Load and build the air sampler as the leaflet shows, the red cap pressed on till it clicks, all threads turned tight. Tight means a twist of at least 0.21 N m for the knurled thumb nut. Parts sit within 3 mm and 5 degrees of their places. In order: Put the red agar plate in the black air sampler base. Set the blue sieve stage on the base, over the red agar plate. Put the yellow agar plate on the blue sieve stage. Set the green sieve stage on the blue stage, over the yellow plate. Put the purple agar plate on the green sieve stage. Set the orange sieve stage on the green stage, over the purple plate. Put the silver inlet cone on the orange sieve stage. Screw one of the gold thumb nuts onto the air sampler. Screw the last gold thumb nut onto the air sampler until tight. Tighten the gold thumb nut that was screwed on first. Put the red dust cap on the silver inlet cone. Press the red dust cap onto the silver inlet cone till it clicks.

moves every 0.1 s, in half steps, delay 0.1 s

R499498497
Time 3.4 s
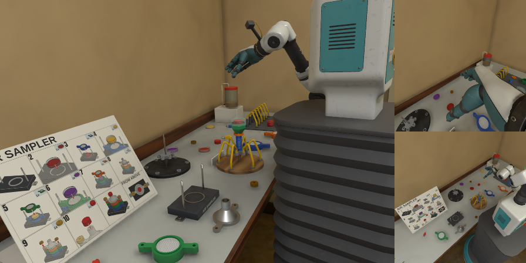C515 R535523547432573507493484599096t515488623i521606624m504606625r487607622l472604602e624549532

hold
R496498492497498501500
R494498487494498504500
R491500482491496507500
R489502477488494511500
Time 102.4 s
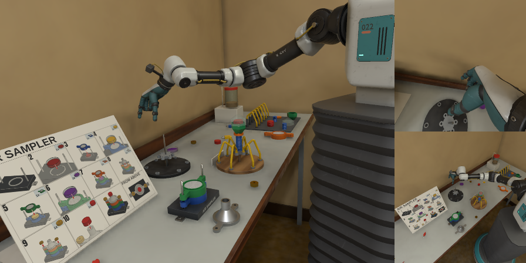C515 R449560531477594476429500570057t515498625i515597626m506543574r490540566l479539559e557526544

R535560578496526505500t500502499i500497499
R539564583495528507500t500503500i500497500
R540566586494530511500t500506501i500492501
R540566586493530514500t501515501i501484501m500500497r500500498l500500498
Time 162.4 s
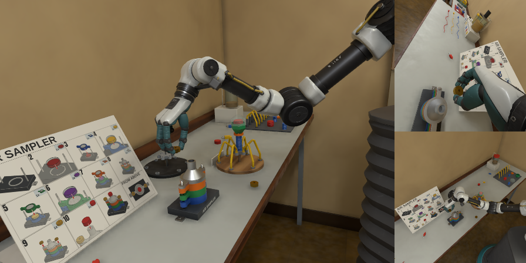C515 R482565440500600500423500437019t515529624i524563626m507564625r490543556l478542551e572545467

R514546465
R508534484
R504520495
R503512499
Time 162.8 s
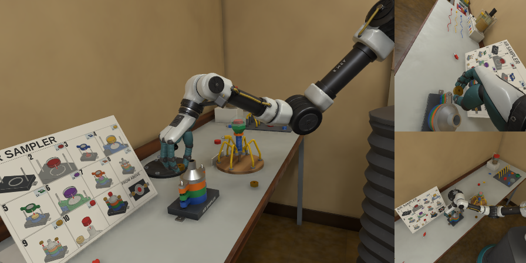C515 R484574434500600500423500437019t515529624i524563626m507564625r490543556l478542551e576551461

R503502499
hold
hold
hold
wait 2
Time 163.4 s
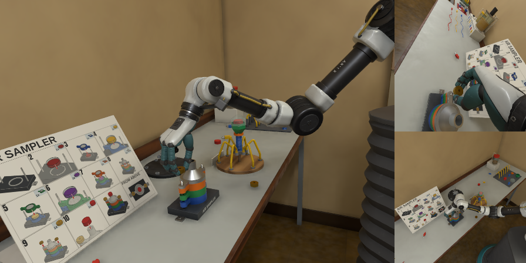C515 R484576434500600500423500437019t515529624i524563626m507564625r490543556l478542551e576551460

hold
R503504499
R504514501
R504520501
R504520501
R503516499
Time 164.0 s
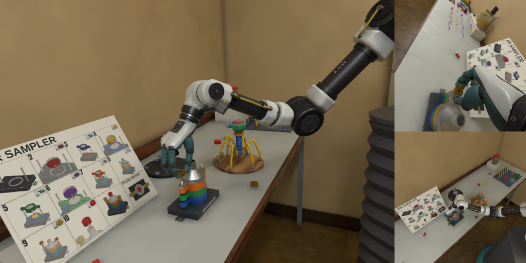C515 R484578434500600500423500437019t515529624i524563626m507564625r490543556l478542551e577552461

R503512499
R503508499499500502500
R503508499
hold
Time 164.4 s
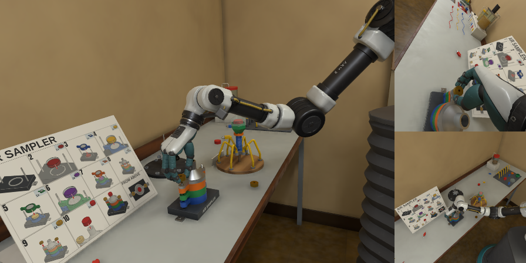C515 R484582434500600500423500437019t515529624i524563626m507564625r490543556l478542551e578553460

hold
hold
R503498499
R503502499
R504504499
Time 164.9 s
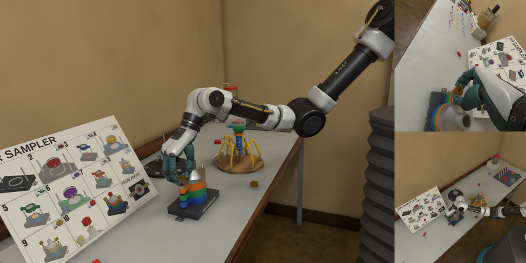C515 R484583434499600499423499437019t515529624i524563626m507564625r490543556l478542551e578553460

R504502499500504500500
R503498497500532500500t503519494
R503494497501564498500
R503494497503584499500
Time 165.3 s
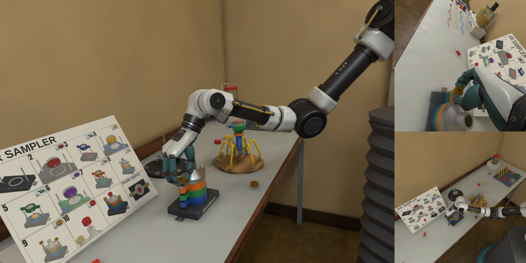C515 R484584434500600499418499442019t515529624i524563626m507564625r490543556l478542551e580554460

R503494497502590501500
R503494497502592501500t503518495i498488496m499492497
R503496497500588500500t502513497i499491498m499494498
R503494497500564500500t501504499i499497499m500498499
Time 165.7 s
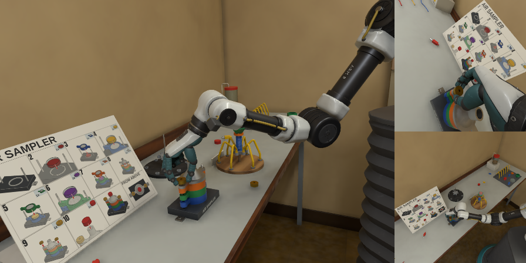C515 R484584434500600500400500498019t515529624i524563626m507564625r490543556l478542551e584558448

R503494499502536501500t500499500i500501500m501501500
R496498501t501497500i500503500m501503500
R487498500t501495500i500505500m500504500
R478498490
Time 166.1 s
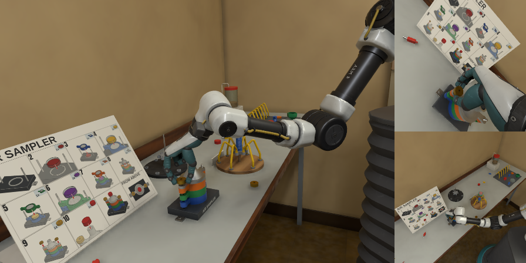C515 R484584434500600500404500528024t514526624i524565626m507566625r490543556l478542551e583557441

R470496481
R467496486t501503499
R463496502t501505499
R471496524t500507499
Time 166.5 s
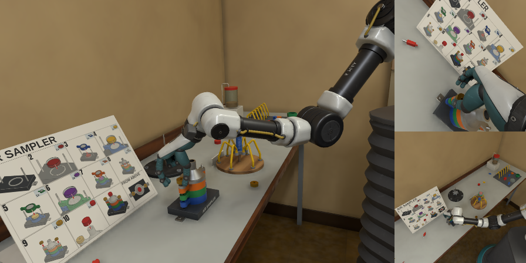C515 R478584432500600500404500528036t515518624i524569626m507569625r490543556l478542551e579553438

R484496539t499507499
R508496543t497507499
R527498537t493503499
R542500519t492498500
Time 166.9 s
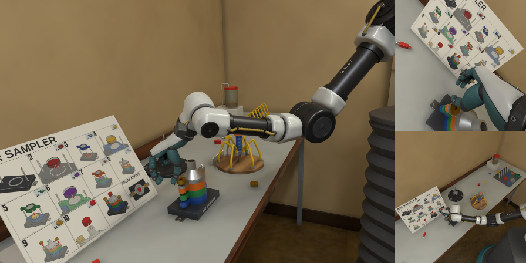C515 R474584437500600500404500528026t521528623i524569626m507569625r490543556l478542551e576551441

R547500497t493493501
R538500475t496490502
R523502459t499488502
R500500456t502490502
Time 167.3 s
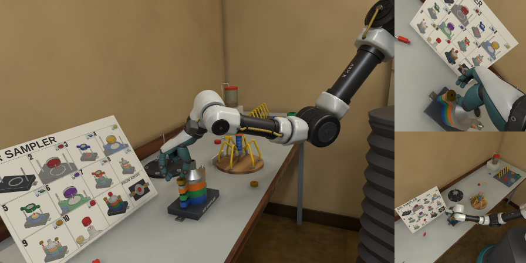C515 R481583439500600500404499528024t510530622i524569626m507569625r490543556l478542551e581556443

R481498462t506494502
R468498483t508499501
R463498502t508504500
R471496524t505507500
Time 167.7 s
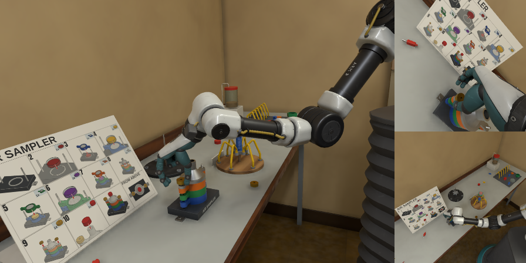C515 R478584432500600500404500528039t512515625i524569626m507569625r490543556l478542551e579553438

R485496537t502509499
R507496541t498510499
R527498537t494508499
R543500521
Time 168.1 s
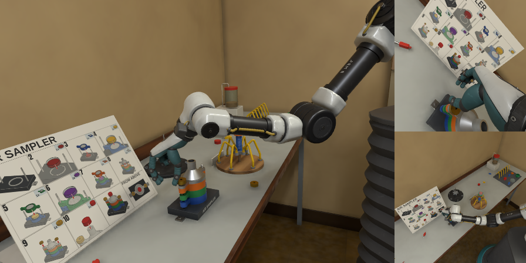C515 R474584436500600500404500528029t524525624i524569626m507569625r490543556l478542551e576551441

R548502502t490494501
R539502478t491489502
R527502459t494484503
R504502453t498483503
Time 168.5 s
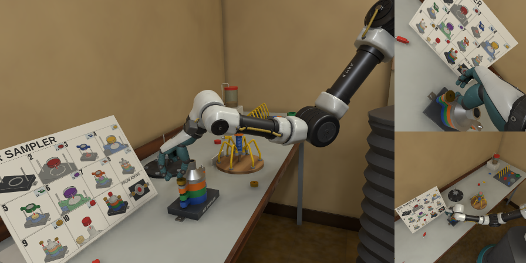C515 R480583439499600500404499529019t512535621i524569626m507569625r490543556l478542551e581556444

R483502456498500499500t505486502
R467498478t508494501
R462498500t509501500
R471498524t506505500
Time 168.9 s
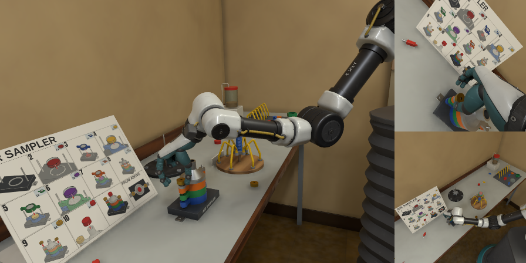C515 R478584432500600500404500528041t510513624i524569626m507569625r490543556l478542551e579553438

R485496537t503509500
R509496541t499512499
R527498539t495512499
R542498525t489509499
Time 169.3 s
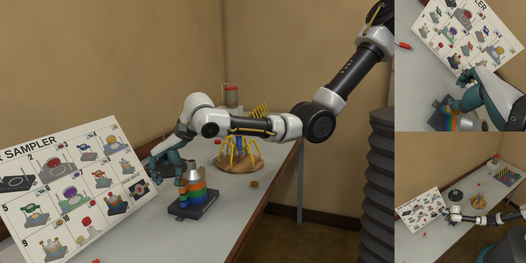C515 R474584436500600499404500529036t527518624i524569626m507569625r490543556l478542551e576551441

R548500508t485500500
R543504481t486492502
R531502464t487483504
R526500462t493480504
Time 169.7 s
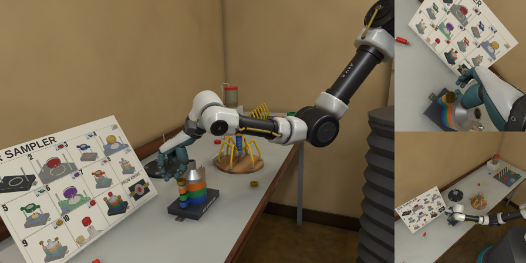C515 R480584439499600500404499529013t515541619i524569626m507569625r490543556l478542551e581556444

R522504472t499478504
R518508485t503481503
R512506496t506489502i500501500
R506498500t507502502r500500503l500499501
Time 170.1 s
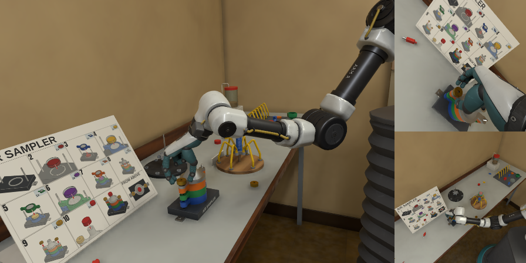C515 R484584434500600500404500528034t508520623i524569626m507569625r490543556l478542551e583557440

Rt506506501r500499504l501498505
Rt504507501r500498507l500498504
Rm500501500r500499504l501498506
Rr499500503l500499504
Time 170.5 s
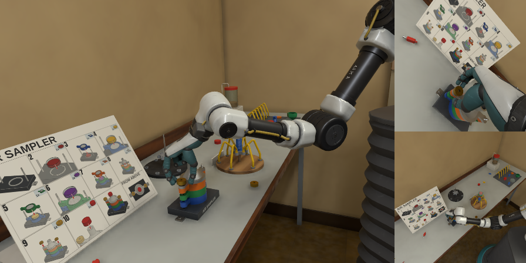C515 R484584434500600500404500528033t514522624i524570626m507569625r490542560l479540554e584557441

R498496499t500501500r500500502l500499504
R490498503r500500502l500500502
R482498498
R476496483r500499501
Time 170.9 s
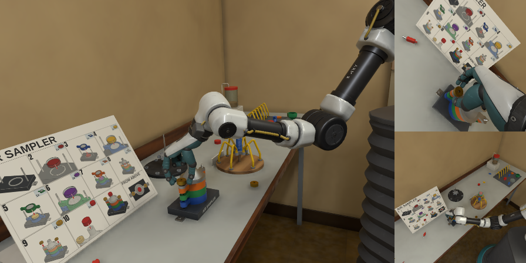C515 R483584434500600500404500528031t515523625i524570626m507570626r490541564l478539559e583557441

R470496481r500499501
R462496493t501505499
R466496514t501507499r500499501
R476496532t499508499
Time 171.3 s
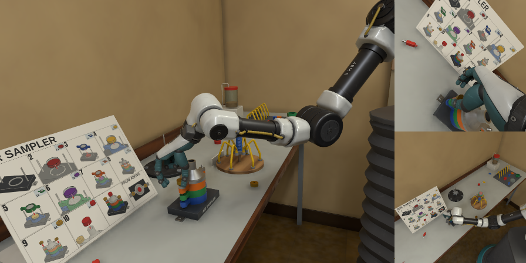C515 R477584432500600500404500528036t516519625i524570626m507570626r490541565l478539559e578553438

R496496541t497508499
R518496540
R535498527t493501500
R546500507t494496500
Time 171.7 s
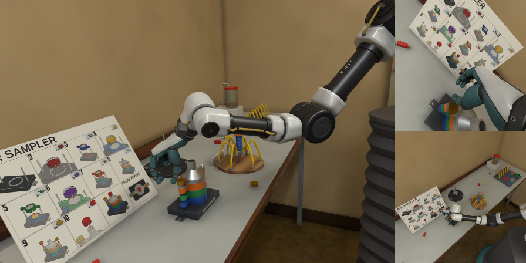C515 R475584438500600500404500529024t518531623i524570626m507570626r490540566l478539559e577552442

R543500485t495493501
R531502466t498490501
R511500457t501489502
R492500457t506490502
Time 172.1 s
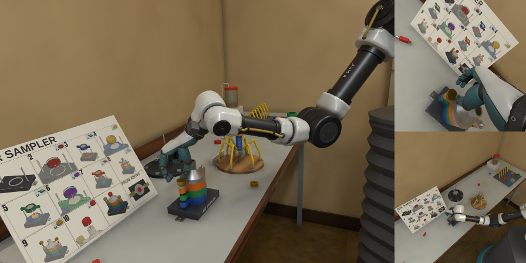C515 R481584438500600500404499529025t508529623i524570626m507570626r490540566l478539559e582556443

R474498470t509496501
R462498489t510502501
R464496511t507506500
R477496530t504509499
